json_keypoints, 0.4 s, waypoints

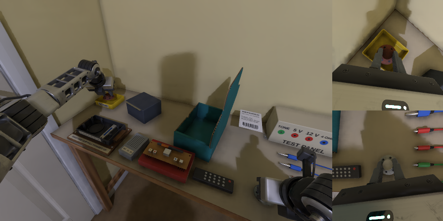R 426 -116 25, 51 10 -86, 21 -98 0, 26. L 594 595 62, 50 28 -82, 49 -87 0, 26. Base. Head 26 36. Camera 119 38 445, 73 36 -59, 44 -90 0
{"right": {"points": [365.3, -128.7, 127.8, 421.3, -93.7, 25.0, 430.8, -138.6, 25.1]}, "left": {"points": [533.4, 560.9, 160.2, 605.2, 574.9, 62.3, 582.6, 614.8, 62.2]}, "base": [0.0, 0.0, 0.000], "head": [0.455, 0.629]}

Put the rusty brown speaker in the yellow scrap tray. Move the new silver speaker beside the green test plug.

{"right": {"points": [365.2, -128.8, 127.8, 423.8, -106.4, 25.0, 427.9, -126.0, 25.1]}, "left": {"points": [533.9, 561.4, 127.1, 599.2, 586.6, 29.1, 589.3, 604.0, 29.0]}, "base": [-0.2, 0.0, 0.000]}
